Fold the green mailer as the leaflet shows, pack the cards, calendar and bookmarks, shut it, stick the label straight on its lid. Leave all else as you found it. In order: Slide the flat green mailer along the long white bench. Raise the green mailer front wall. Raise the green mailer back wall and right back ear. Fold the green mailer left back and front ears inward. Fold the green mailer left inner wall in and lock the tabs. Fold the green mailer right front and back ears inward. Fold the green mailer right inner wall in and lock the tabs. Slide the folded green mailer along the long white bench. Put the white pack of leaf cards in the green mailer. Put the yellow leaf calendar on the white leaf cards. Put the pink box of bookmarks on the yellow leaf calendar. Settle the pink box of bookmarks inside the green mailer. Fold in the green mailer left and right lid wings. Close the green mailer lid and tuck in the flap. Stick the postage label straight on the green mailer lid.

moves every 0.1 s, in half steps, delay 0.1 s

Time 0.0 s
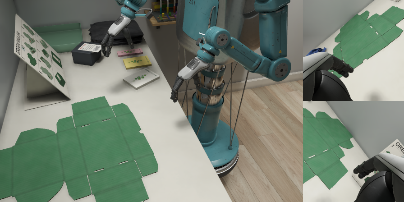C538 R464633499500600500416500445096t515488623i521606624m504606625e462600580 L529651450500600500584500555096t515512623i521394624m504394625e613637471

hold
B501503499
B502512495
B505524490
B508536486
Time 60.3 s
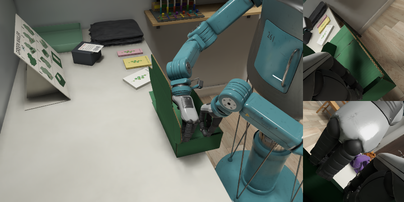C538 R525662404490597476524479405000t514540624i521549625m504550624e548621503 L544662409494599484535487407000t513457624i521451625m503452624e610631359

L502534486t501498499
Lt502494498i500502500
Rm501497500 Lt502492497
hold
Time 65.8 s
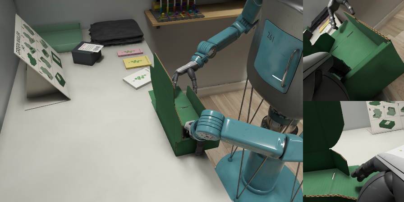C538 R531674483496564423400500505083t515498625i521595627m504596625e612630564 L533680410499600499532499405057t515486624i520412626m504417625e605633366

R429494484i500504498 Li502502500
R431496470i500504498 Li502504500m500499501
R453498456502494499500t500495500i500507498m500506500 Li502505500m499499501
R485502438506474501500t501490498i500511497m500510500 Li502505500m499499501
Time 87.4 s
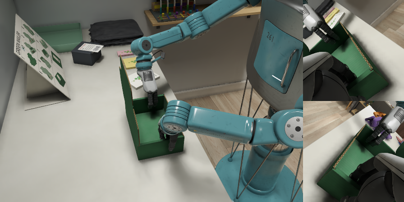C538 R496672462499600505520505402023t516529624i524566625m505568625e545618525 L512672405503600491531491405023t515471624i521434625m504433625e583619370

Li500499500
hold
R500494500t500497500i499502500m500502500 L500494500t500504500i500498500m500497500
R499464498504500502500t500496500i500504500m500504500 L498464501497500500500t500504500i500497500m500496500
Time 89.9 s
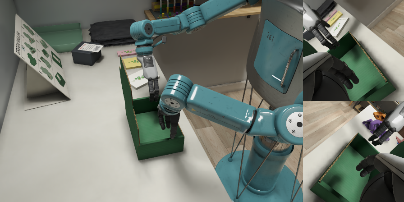C538 R497655462498599513520514403096t515475616i521618615m504615617e541613526 L512655406504599487531486406036t515479624i521428625m504427625e580613367

Rt500496496
Rt501498497
R501482502t500505504i500494505m500493506 L500482500502498499500t500499500i500499500
R500448503t500511509i500488510m500488510 L500452497t501493499i500503500m501502500
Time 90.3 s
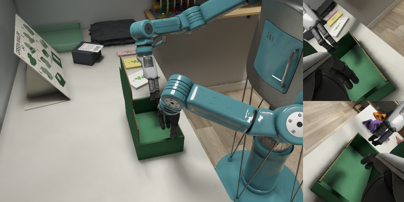C538 R497655462497599513520514403096t515464607i521629607m504630609e541613526 L512655406504599487531486406036t515479624i521428625m504427625e580613367

R502434526497500500500t500511509i500488510m500488510 L505438486509490495500t500498500i500501500
R506450566493498498500t500509507i500494505m500494504 L514450472521480488500t500495500i500502500
R507476601490496497500t500506503i500497502m500498501 L516466462531472484500t501488497i500508498m500504499
R508494615488494497500t500501501i500495502m500497501 L518478461532470483500t500499500i500501500m499500500
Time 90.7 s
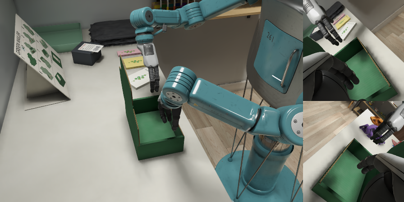C538 R497644468498599511520511403096t515475616i521618617m504618619e540610532 L513645403509599495538492408031t515475624i521429625m504429625e581611364

R509504619488490497500t500494496i500497502 L518484458532468483500t501494499i500505500m500503500
R509506619490484497500t500498499 L520484457532468483500t499508502i500497501m500499501
R509506617495478496500t500503501i500501499m500501500 L520486457532470483500
R509508617498470497500t500512505i500494502m500497501 L519488460532470483500
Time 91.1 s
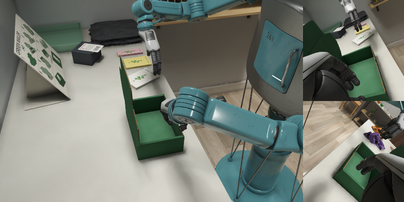C538 R499644493499600502528502404096t515474615i521615619m504615620e548610550 L517640395519596522558507419022t516470623i521433625m504431625e588614357

R509508617499464498500t500501500i500499500m500500501 L519488460531470481500
R508506615499458498500t500501500i500502499m500501500e503470530 L521486458531470481500
R508506605502458499500t500506502i500498501m500498501e498460527 L521488458532470483500
R506504589502464499500t500499500i500501500m500500499e496458524 L521488458532468483500
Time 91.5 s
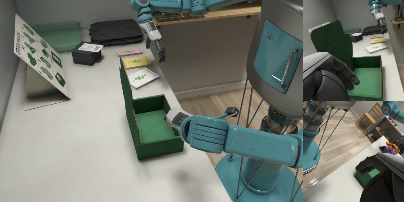C538 R500645517500600499551500414096t515479618i521613619m504615620e550605558 L522637388523585548575515436030t515476624i521431625m504430625e596617353

R505502562502476499500t500501500i500499500m500498500e497468515 L521488458532468483500
R502502529500488500500t500495498i500502499m500502499e498484507 L522488460532470483500
Rm500501500 L522488460532470483500
L523490462532470483500
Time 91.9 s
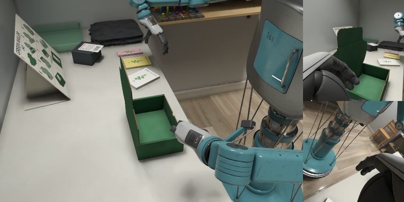C538 R501646531500600499566499425096t515481618i521613619m504614620e550599562 L526633380519568571590518460031t515476624i521431625m504430625e606621350

Ri500501500 L522488460531470484500
L522490463531472484500
R500500500 L521492468526476485500
L516494475520480490500
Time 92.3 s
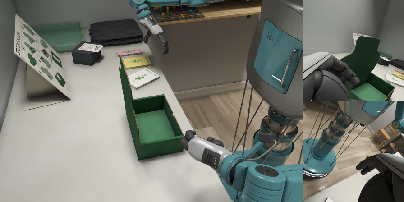C538 R501646531500600499566499425096t515479618i521615619m504615620e550599562 L531630372508548588598513484031t515476624i521431625m504430625e616624348

L509496485512488493500
L504498495
L500498500502498499500
L500500500
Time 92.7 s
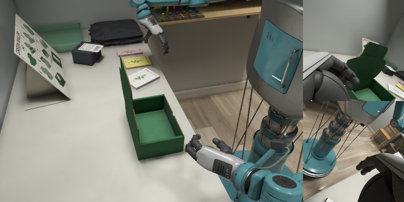C538 R501646531500600500566500425096t515479618i521615619m504615620e550599562 L533629369502538592600508495031t515476624i521431625m504430625e621626348

hold
B505499500
B517495500
B532491500
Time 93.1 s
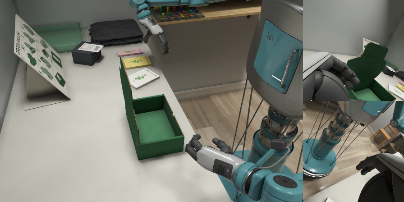C538 R501646531500600500566500425096t515479618i521615619m504615620e549599562 L532629369501538592600508495031t515476624i521431625m504430625e621626348

B543489501
B546488501
B540490500
B527493500
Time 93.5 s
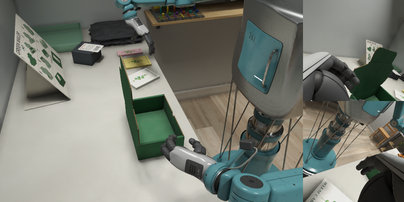C538 R483646530500600500566500425096t515479618i521615619m504615620e532599562 L515629369501538592600508496031t515476624i521431625m504430625e604626348

B511497500
R504496499501500502500
hold
hold
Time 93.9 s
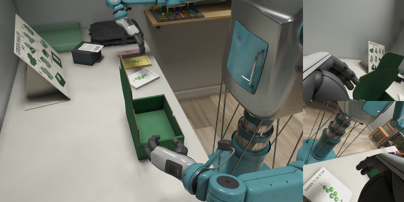C538 R476646530500600500566500425096t515479618i521615619m504615620e524599562 L507629369501538592600508495031t515476624i521431625m504430625e597626348

hold
hold
hold
R510530487
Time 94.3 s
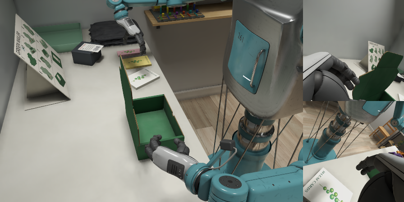C538 R476646530500600500566500425096t515479618i521615619m504615620e525599562 L508629369501538592600508495031t515476624i521431625m504430625e597626348

R519564473
R526588462
R528596461
R523602467
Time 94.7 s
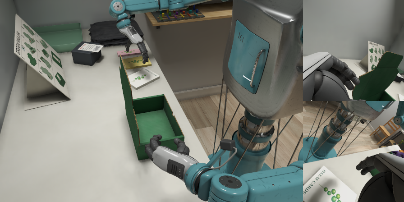C538 R480657526500600500566500425096t515479618i521615619m504615620e527604561 L508629369501538592600508495031t515476624i521431625m504430625e597626348

R516598478
R509580488500498500500
R503556498
R500528500
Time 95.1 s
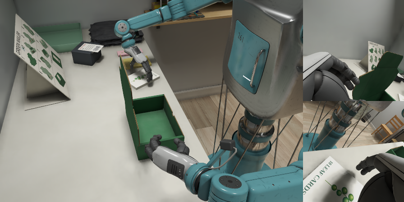C538 R483677520500600500567500426096t515479618i521615619m504615620e528612556 L508629369501538592600508495031t515476624i521431625m504430625e597626348

hold
hold
Rt500502502i500497502m500498502
Rt500508505i500492505m500492505
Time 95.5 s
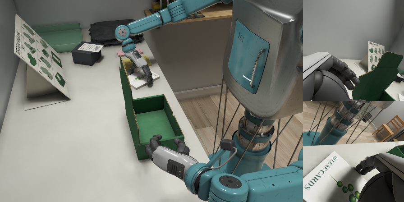C538 R483681520500600500567500426096t515479618i521615619m504615620e528613555 L508629369501538592600508495031t515476624i521431625m504430625e597626348

Rt500511506i500488506m500488505
Rt500512505i500487505m500487503
Rt500514502i500488502m500488501
Rt501502501i500501500m500499501
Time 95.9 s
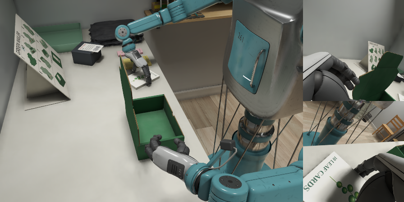C538 R483681520500600500567500426096t515486622i521605624m504604625e528613555 L508629369501538592600508495031t515476624i521431625m504430625e597626348

Rt501508502i500501500m500499501
R500500500t500513504i500497502m500498501
R500498500t500515504i499492503m500495501
R500486500
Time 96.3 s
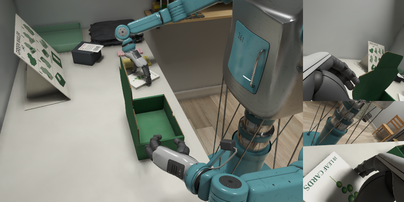C538 R483680521500600500567500426096t515488623i521606624m504605625e528613555 L508629369501538592600508495031t515476624i521431625m504430625e597626348

R500466500t500514503i500490503m500493500
R500444500m500493500
R500436500t500510502i500494502m500494500
R500456500t500507501i500497501m500495500
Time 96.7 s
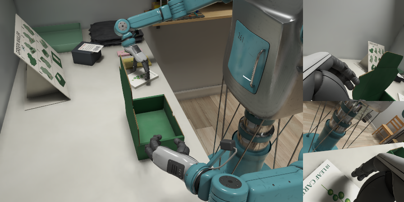C538 R483672521500600500567500426080t515501626i521595627m504598626e529611557 L508629369501538592600508495031t515476624i521431625m504430625e597626348

R500484500t500494498i500507498m500499500
Rt500494498i500502498m500496500
Rt500494498i500498498
R500500500t500500499
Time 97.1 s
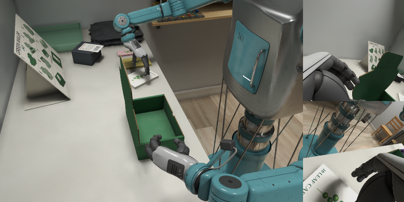C538 R483668521500600500567500426081t515499625i521595627m504594626e529609559 L508629369501538592600508495031t515476624i521431625m504430625e597626348

Rt500503500i500497498
Rt500503500i500501499
Rm500499500
hold
R500504503t500492499i500508499m500508499
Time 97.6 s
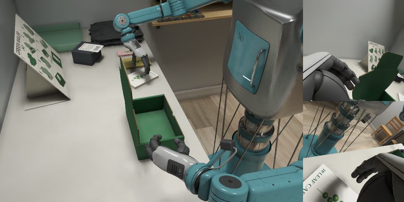C538 R483668521500600500567500426076t515502625i521593626m504592626e529609559 L508629369501538592600508495031t515476624i521431625m504430625e597626348

R500506503t500483496i500517495m500519496
R498506504t500481494i500520493m500523494
R498506504500502500500t500485494m500516495
R498506504t500491496
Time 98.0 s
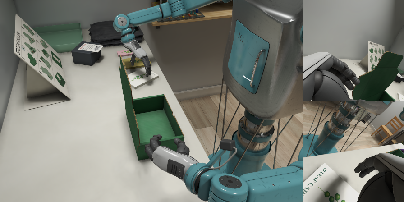C538 R483669521500600500567500426096t515485621i521610621m504611621e529609559 L508629369501538592600508495031t515476624i521431625m504430625e597626348

R500512503
R500522500i500501500m500501500
R500530500
R500534500
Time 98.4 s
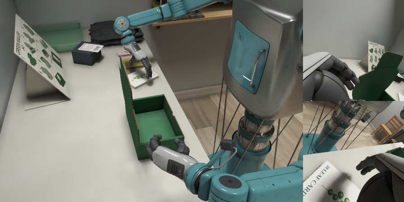C538 R483673522500600500566500425096t515479618i521615619m504615620e529610558 L508629369501538592600508495031t515476624i521431625m504430625e597626348

R500536500
R500534500
R500528500
R500514500
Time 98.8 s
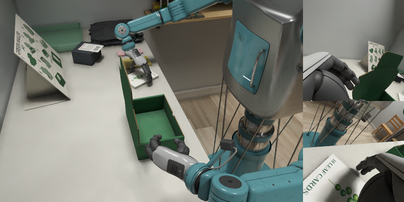C538 R483680522500600500566500425096t515479618i521615619m504616620e528613555 L508629369501538592600508495031t515476624i521431625m504430625e597626348

R500504500
Rt500501501i500498501m500498501
Rt500507504i500493504m500493504
Rt500511506i500489506m500488505
Rt500511505i500489505m500488504
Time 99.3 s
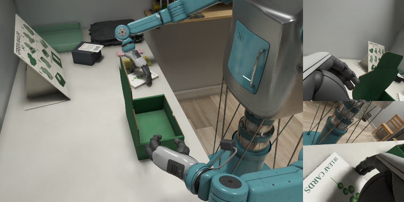C538 R483681522500600500566500425096t515480619i521613620m504613621e528613555 L508629369501538592600508495031t515476624i521431625m504430625e597626348

Rt500511503i500488503m500489502
Rt500498499i500498501m500490501
Rt500504501i500501500m500498501
Rt500511503i500498501m500497501
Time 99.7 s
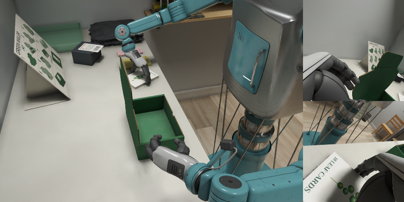C538 R483681522500600500566500425096t515486622i521604624m504604625e528613555 L508629369501538592600508495031t515476624i521431625m504430625e597626348

Rt500518505i500492502m500496501
Rt500519505i500490503m500494501
hold
Ri500492502
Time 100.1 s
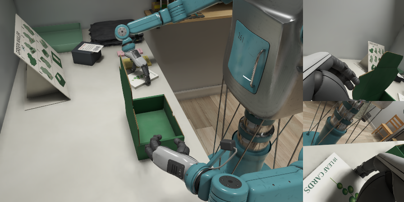C538 R483681522500600500566500425096t515487623i521604625m504603625e528613555 L508629369501538592600508495031t515476624i521431625m504430625e597626348

Rt500518504
R500490500
R500472500
R500448500
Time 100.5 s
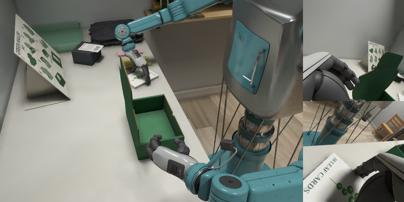C538 R483680522500600500566500425096t515487623i521604625m504602625e528613555 L508629369501538592600508495031t515476624i521431625m504430625e597626348

R500436503t500515503i500493502m500493500
R500452500t500508501i500497500m500494499
R499478498t500491498i500510497m500500499
R500496500t500492498i500505498m500497500
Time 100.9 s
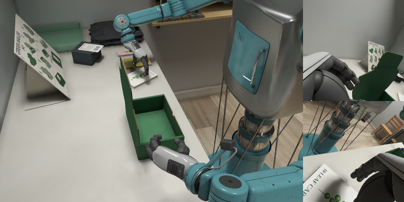C538 R483669522500600500566500425073t515506627i521592628m504594626e529609559 L508629369501538592600508495031t515476624i521431625m504430625e597626348

Rt500493498i500503498m500498500
Rt500500499i500497499
R500500500t500502499i500497499
Rt500503500i500496500
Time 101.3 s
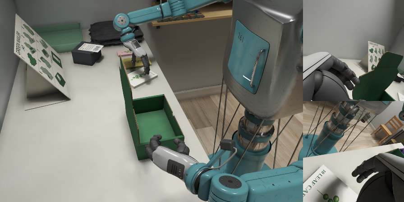C538 R483668522500600500566500425080t515499625i521595625m504592625e529609559 L508629369501538592600508495031t515476624i521431625m504430625e597626348

Rt500501500i500498500m500499500
R498502501t500496500i500503500m500503500
R497504502t500487497i500513497m500514498
R496506505t500482495i500520494m500521496
R496506505t500484494i500517494m500520495
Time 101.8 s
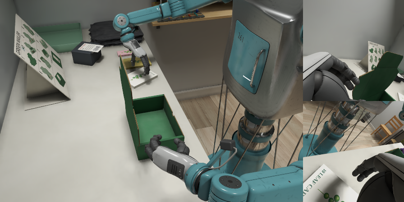C538 R482669522500600500566500425092t515493623i521601624m504600624e529609559 L508629369501538592600508495031t515476624i521431625m504430625e597626348

R496504505t500489495
R495506504t500494497m500505498
R497516502
R498526501
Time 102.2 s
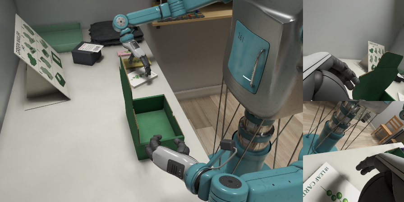C538 R482670523500600500566500425096t515480618i521614619m504615620e528610558 L508629369501538592600508495031t515476624i521431625m504430625e597626348

R500534500
R501538502
R500538500
R500532500
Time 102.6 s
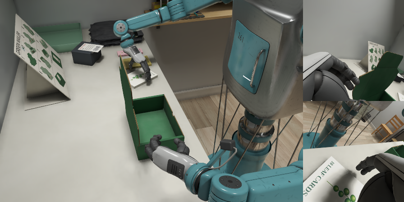C538 R482678523500600500566500425096t515479618i521614619m504615620e528612555 L508629369501538592600508495031t515476624i521431625m504430625e597626348

R500520500
hold
hold
Rt500501501i500500501m500498501
Rt500507504i500494504m500493504
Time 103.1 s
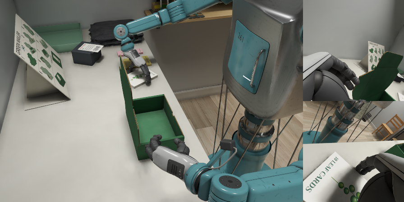C538 R482681523500600500566500425096t515479618i521614619m504615620e527613553 L508629369501538592600508495031t515476624i521431625m504430625e597626348

Rt500511506i500488506m500488505
Ri500486505m500488504
Rt500510503i500487503m500489502
Rt501500500i500502499m500490501
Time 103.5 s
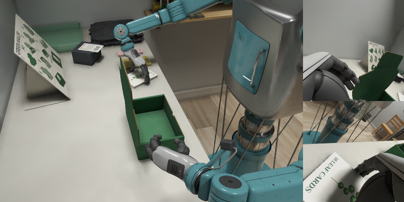C538 R482681523500600500566500425096t515486622i521605624m504605625e527613553 L508629369501538592600508495031t515476624i521431625m504430625e597626348

Rt500502501i500495502m500498501
Rt500509503i500491503m500497501
Rt499516504i500486503m500496501
Rt500520505i500486503m500494501
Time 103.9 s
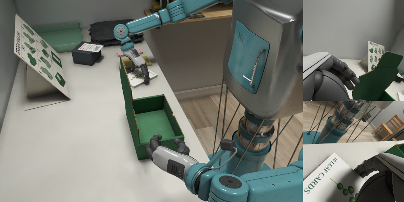C538 R482681523500600500566500425096t515485622i521603625m504603625e527613553 L508629369501538592600508495031t515476624i521431625m504430625e597626348

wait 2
Rt500522505i499485503m500493501
R500502500t500524505i499484503
R500500500m500492501
R500498500i499483503
R500496500
R500494500
R500492500
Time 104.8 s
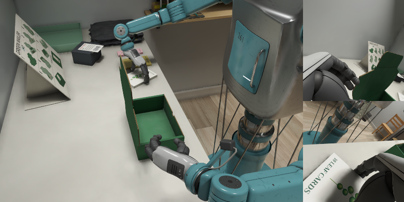C538 R482680523500600500566500425096t515487623i521602625m504602626e528613554 L508629369501538592600508495031t515476624i521431625m504430625e597626348

R499492498
R499492498
R500490500
R500488500
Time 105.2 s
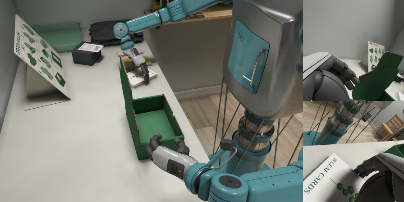C538 R481679523500600500566500425096t515487623i521602625m504602626e528613554 L508629369501538592600508495031t515476624i521431625m504430625e597626348

R502488499
R500492500
hold
R500498500t501525504
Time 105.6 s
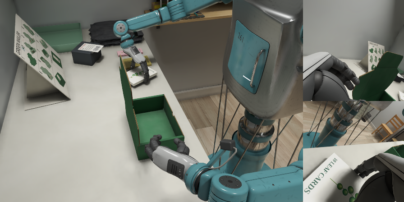C538 R482677523500600500566500425096t515487623i521602625m504602626e528612555 L508629369501538592600508495031t515476624i521431625m504430625e597626348

hold
hold
R502480493500508500500
R505458486500516500500
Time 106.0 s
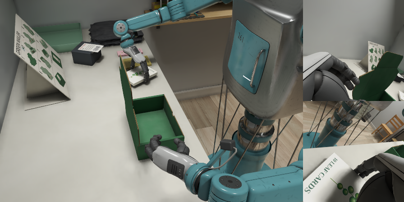C538 R482676523500600500566500425096t515488623i521602625m504602626e528612555 L508629369501538592600508495031t515476624i521431625m504430625e597626348

R507436477500526500500
R510426470500536500500
R511428459500544500500
R514442449497550500500
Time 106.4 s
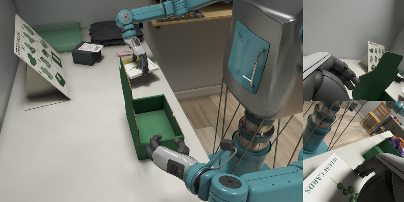C538 R483663518500600501548501412096t515488623i521602625m504602626e532609562 L508629369501538592600508495031t515476624i521431625m504430625e597626348

R513464445497554500500e527488532
R513482442499556498500
R512492440500556500500
R512496440500554500500
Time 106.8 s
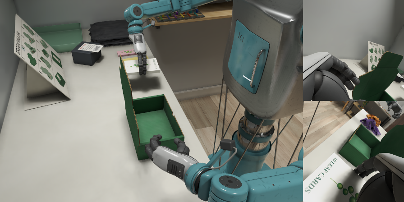C538 R486656506500600501511501401096t515488623i521602625m504602626e537607569 L508629369501538592600508495031t515476624i521431625m504430625e597626348

R513496442497554500500
R513498442497554500500
R512496440498554501500
R513496439500554500500
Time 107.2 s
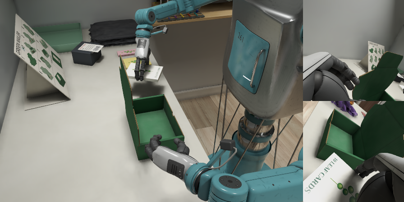C538 R489656493500600501472501404096t515488623i521602625m504602626e541609570 L508629369501538592600508495031t515476624i521431625m504430625e597626348

R513496439499556498500
R512496437497556500500
R512496430498556501500
R512496417500554500500
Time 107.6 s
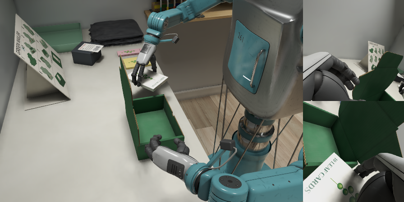C538 R492655480500600500436500423096t515488623i521602625m504602626e540616564 L508629369501538592600508495031t515476624i521431625m504430625e597626348

R513496399500550500500
R514498388498544501500
R513498383498540501500
R513500383501536502500
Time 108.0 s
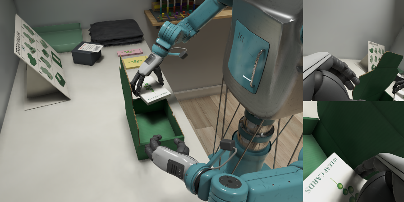C538 R495655459501600500414500449096t515488623i521602625m504602626e537630541 L508629369501538592600508495031t515476624i521431625m504430625e597626348

R513508383501534502500
R514522393500532500500
R509556427498522501500
R505586464498512501500e524514476
